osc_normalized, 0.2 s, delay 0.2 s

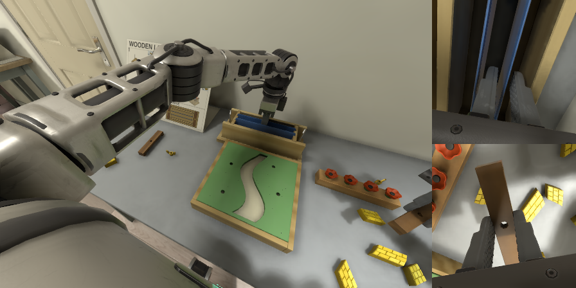R 393 -291 972, 0 0 -100, -69 -73 0, 23. L 587 69 929, 0 0 -100, 100 3 0, 16. Base. Head 26 47. Camera 112 35 1298, 61 30 -73, 44 -90 0

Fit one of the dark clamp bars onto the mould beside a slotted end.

[0.123, 0.179, 0.027, 0.001, 0.002, 0.136, 1.00, -0.016, 0.038, 0.157, 0.000, 0.000, 0.000, 0.71, 0.000, 0.000, 0.000, 0.000, 0.000]
